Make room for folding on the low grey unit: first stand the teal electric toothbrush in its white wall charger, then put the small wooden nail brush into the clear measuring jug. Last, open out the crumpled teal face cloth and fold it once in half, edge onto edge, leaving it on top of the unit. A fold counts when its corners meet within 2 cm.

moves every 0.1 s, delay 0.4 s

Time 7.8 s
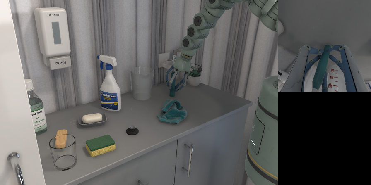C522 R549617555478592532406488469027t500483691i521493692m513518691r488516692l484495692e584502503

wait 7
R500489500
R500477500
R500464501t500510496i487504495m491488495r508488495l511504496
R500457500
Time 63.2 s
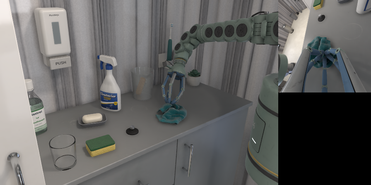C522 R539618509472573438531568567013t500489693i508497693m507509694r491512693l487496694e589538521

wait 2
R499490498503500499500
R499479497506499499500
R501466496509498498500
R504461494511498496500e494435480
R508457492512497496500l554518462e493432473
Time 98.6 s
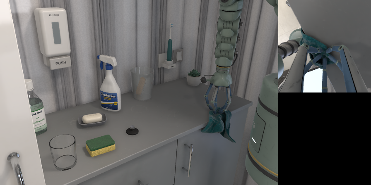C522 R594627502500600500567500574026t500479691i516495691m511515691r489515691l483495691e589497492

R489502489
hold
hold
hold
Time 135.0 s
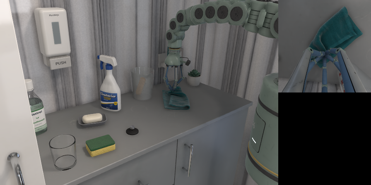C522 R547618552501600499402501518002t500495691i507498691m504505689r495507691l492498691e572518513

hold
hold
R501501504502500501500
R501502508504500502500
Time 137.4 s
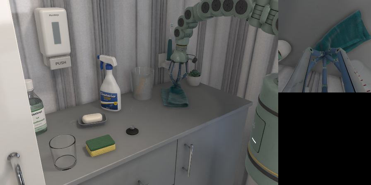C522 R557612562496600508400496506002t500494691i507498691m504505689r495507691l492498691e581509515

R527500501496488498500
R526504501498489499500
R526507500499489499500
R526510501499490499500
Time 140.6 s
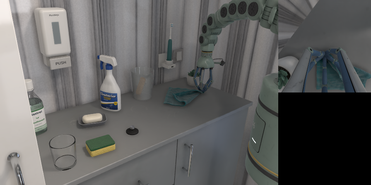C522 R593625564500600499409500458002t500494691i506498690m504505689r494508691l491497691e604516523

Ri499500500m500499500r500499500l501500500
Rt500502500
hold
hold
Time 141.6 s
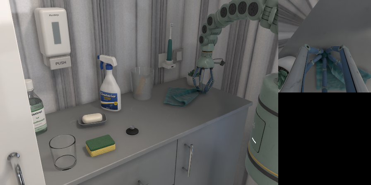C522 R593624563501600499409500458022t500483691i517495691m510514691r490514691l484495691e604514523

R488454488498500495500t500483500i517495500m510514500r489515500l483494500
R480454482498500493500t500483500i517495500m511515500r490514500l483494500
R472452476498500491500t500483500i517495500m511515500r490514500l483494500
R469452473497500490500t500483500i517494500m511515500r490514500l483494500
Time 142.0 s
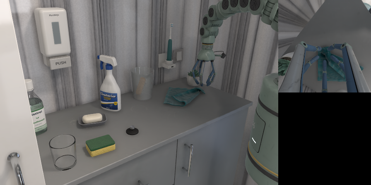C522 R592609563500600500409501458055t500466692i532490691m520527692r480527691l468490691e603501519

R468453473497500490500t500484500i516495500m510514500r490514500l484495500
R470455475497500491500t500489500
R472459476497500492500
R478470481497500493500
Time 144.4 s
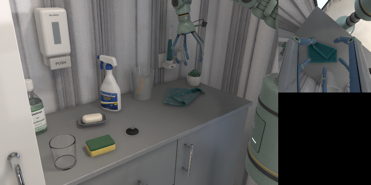C522 R565579543519598494406516469104t500442692i555482692m534547692r466546692l446482691e576488505

R483547500504513507500t500512500i488504500m493490500r507490500l511504500
R485546499504511507500t500512500i488504500m493490500r507490500l511504500
R490541499503507505500t500512500i488504500m493490500r507490500l511504500
R495533500502504503500t500512500i488504500m493490500r507490500l511504500
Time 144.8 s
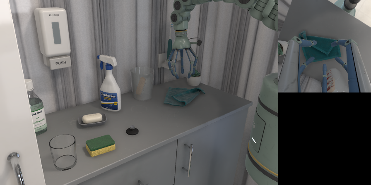C522 R557599543508600496401507488079t500449692i541487692m525535692r475534692l460487691e575497507

R498527501t500513500i495502500m497495500r503496500l505502500
R499521500t500513500i495502500m497495500r503496500l505502500
R500512499t500505498i491503497m495493497r505493497l508503497
Rt500515494i475508490m484478490r516478490l526508490
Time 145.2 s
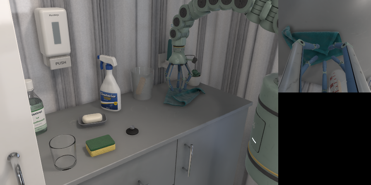C522 R552616543501600499400501500048t500465692i526492692m516523692r484522692l474491692e573507508

Rt500504499i496501499m497496499r502497499l504501499
Rt500513497i489504496m493490496r507491496l511503496
Rt500494504i514496505m508511505r492511505l487496505
hold
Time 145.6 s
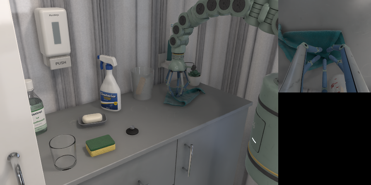C522 R552622543501600499400501500021t500478689i513496688m508512688r492511688l486496688e573511509

hold
hold
hold
hold
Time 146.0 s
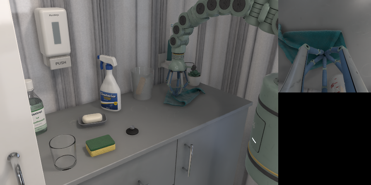C522 R552622543501600499400501500025t500480691i517494690m511515691r490514690l483494690e573511509

R499502500
R499505500
R500506500
R500506500
R500506500
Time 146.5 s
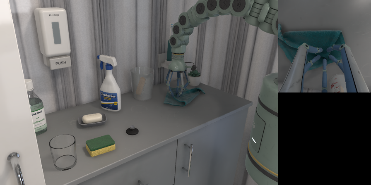C522 R551623543501600499400501500032t500478692i521493691m513518692r487518691l479493691e573511509

R500506500
R500506500
R500506500
R500507500
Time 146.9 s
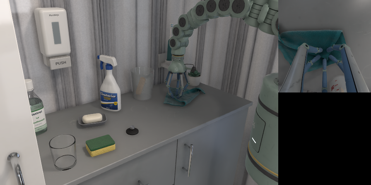C522 R551625543501600499400501500032t500478692i521493691m513518692r487518691l479493691e572513509

R500499500l499500501
hold
Ri500500501
hold
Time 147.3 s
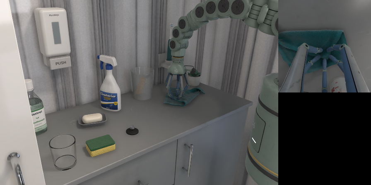C522 R551627543501600499400501500031t500478691i521493691m513518692r487517691l480493691e572515509

hold
Rl499500500
Rt500505500i495501500m497496500r503496500l504501500
R500501500i495502500l505502500
R500502500t500506500i494502500m497496500r503496500
Rt500506500i494502500m497495500r503496500l505502500
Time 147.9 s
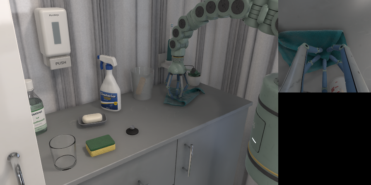C522 R551626543501600499400501500032t500478692i521493692m513518692r487518691l479493691e572514509

R500501500t500506500i494502500r503496500l505502500
Rt500506500i494502500m497495500r503496500l505502500
Rt500507499i493502499m496495499r503495499l506502499
Rt500508499i493502499m496495499r504495500l506502499
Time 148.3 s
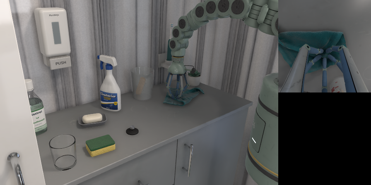C522 R551626543501600499400501500021t500484692i516495692m510514692r490513692l484495692e572514509

Rt500503499i492503499m496494500l506502500
Rm496494499r504495499l506502499
Ri491503498m495493498r505493498l507502499
Ri496501498m497496498l508503498
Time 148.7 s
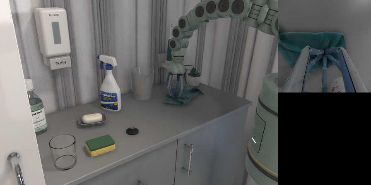C522 R552626543501600499400501500013t500488693i512496693m508511692r493510692l488496692e572514509

R500502500r503497498
Rt500513495i480507491m488483491r512484491l518506492
R500501499t500527487i460513478m476467478r524468478l537512479
Rt500538477i445518461m466454462r533455462l551517463
R500502500t500535478i446517461m466453461r533454461l551516463
Rt500534479r533455462
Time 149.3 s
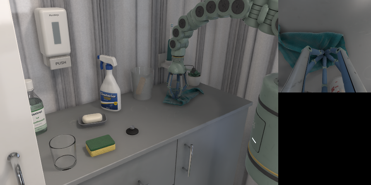C522 R551626543501600499400501500011t500489692i511497693m507510693r494509693l491497693e572514509

hold
hold
R501497499
R501492498
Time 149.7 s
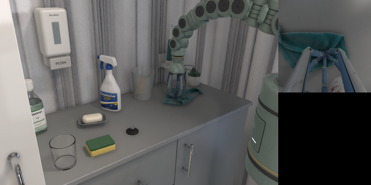C522 R551626543500600500400500500003t500495689i506498692m506508692r495507692l494498691e572514509

R501489498
R501487498
R501487498
R500489499
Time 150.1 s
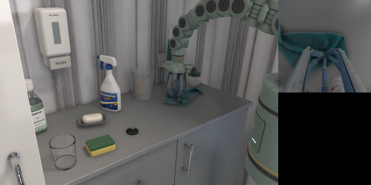C522 R552624543500600499400500500002t500495689i506498692m506508692r495507692l495498691e573512509

R500494499
R500498500
hold
hold
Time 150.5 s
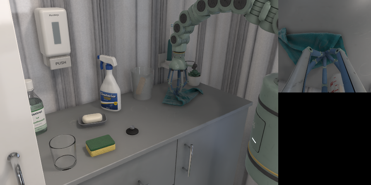C522 R552619542500600500400500500002t500496689i506498692m506508692r495507692l495498691e573508508

hold
R498500495500493500500
R496499490500486500500
R495498488500483500500
R495498488500482500500
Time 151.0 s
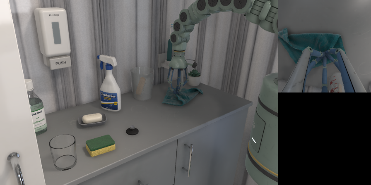C522 R552619542501600499400501500002t500496689i506498692m506508692r495507692l495498691e573507508

R496499488500482500500
R496499487500482500500
R494499488500482501500
R492499489500482501500
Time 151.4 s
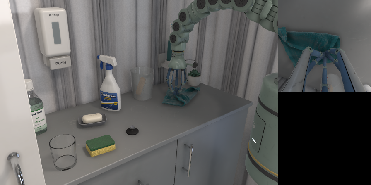C522 R550618538501600500403501477002t500496689i506498692m506508692r495507692l495498691e571505505

R491500489500482500500
R490501489500482500500
R489501489500483500500
R490501491499484500500
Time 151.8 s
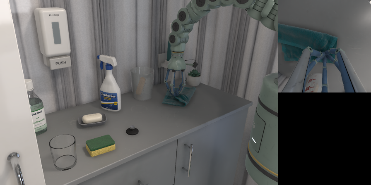C522 R548618533500600500412500453002t500496689i506498692m506508692r495507692l495498691e569503502

R494501494499490500500
hold
hold
hold
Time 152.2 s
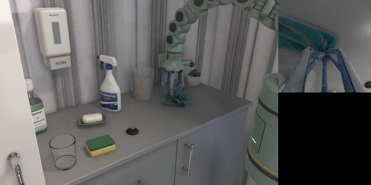C522 R543618528500600500426500433002t500496689i506498692m506508692r495506692l495498691e566502499

R496499496
R493497491
R491496489
R492496490
R494497494
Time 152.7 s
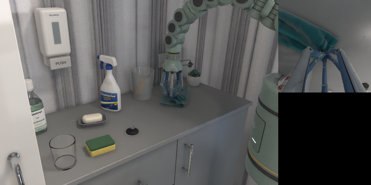C522 R543618528500600500428500430002t500496689i506498692m506508692r495506692l495498691e565502498

hold
hold
hold
hold
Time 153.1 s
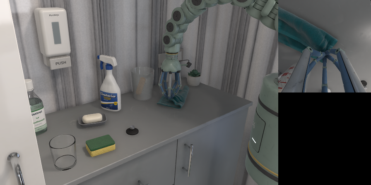C522 R539617523500600500428500431002t500496689i506498692m506508692r495506692l495498691e563501495

hold
R501500506503500504500
R502499511506500509500
R502499514507499512500
R501500513507499512500
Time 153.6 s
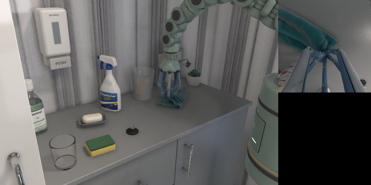C522 R539617523500600500428500431002t500496689i506498692m506508692r495506692l495498691e563501495

R497501513506500511500
R495501511506500510500
R492501510506500509500
R489502508505500507500
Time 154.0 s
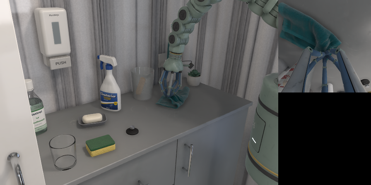C522 R538616529485598508429495430002t500496689i506498692m506508692r495506692l495498691e570498496

R488502507504500506500
R489502508504500506500
R494501504
hold
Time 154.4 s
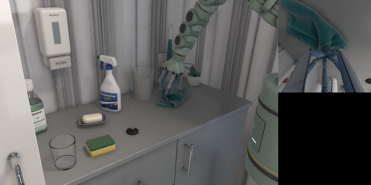C522 R535617534473595516430491429002t500496689i506498692m506508692r495506692l495498691e575499498

hold
hold
R495499491499500496500
R490500482498501492500
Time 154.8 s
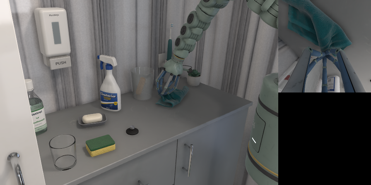C522 R531617536468593519430490429002t500496689i506498692m506508692r495506692l495498691e576501499

R488501477498501490500
R491502478498500491500
R495501487498500495500
R498501494499500498500
hold
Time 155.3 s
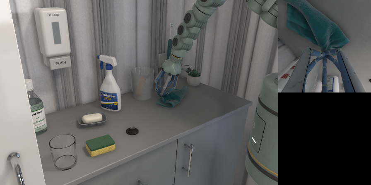C522 R529617531475595517429494430002t500496689i506498692m506508692r495506692l495498691e567499493

hold
hold
hold
R499500493497503497500
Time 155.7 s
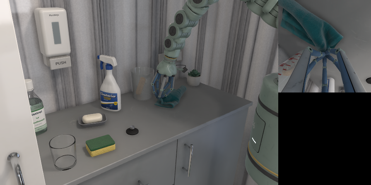C522 R528618526481597516428498430002t500496689i506498692m506508692r495506692l495498691e562499490

R497501486495507493500
R496502485494509492500
R497503485494508493500
R499502491496505495500
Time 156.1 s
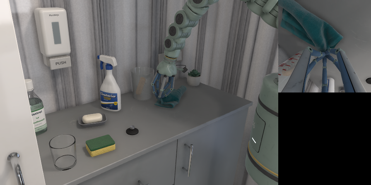C522 R528618525483597515427498431002t500496689i506498692m506508692r495506692l495498691e562499489

hold
hold
hold
hold
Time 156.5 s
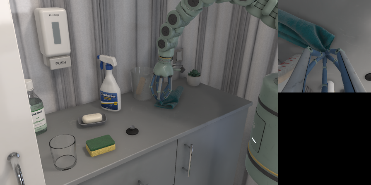C522 R527619519494599509420501440002t500496689i506498692m506508692r495507692l495498691e556502487

R498504501500499500500
R496509502499498500500
R495511503499498499500
R496510503499498499500
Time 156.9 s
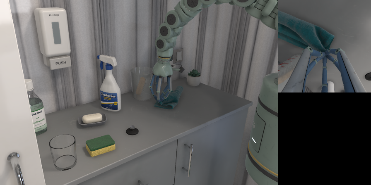C522 R527619519494599509420501440002t500496689i506498692m506508692r495507692l495498691e556502487

R498511503
R500511502499499499500
R501507501
hold
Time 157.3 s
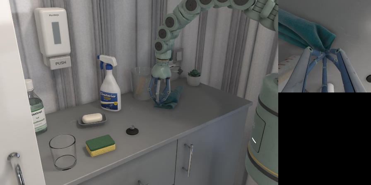C522 R525622520495600507422501437002t500496689i506498692m506508692r495507692l495498691e555506489

hold
hold
R500501500
hold
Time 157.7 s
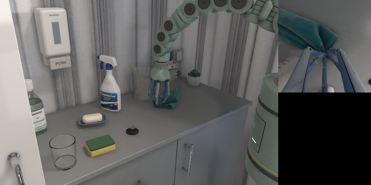C522 R525625521496600506423501437002t500496689i506498692m506508692r495507691l495498691e555509490

hold
R500500500
hold
hold
hold
R500500500
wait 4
Rt500530482i451516465m469457465r530458466l546515467
Rt500515491i470510481m480473481r519474482l527509483
Rt500496500i498501496m497496496r502497496l501500497
Rt500487503i510497500m504506500r495507500l489496501
Rt500486504i511496500m505506500r494508500l488496501
Rt500487504i511497501m505506500r494508501
Rt500496501i505498500m502503500r498503500l497499500
Rt500501500i500500501
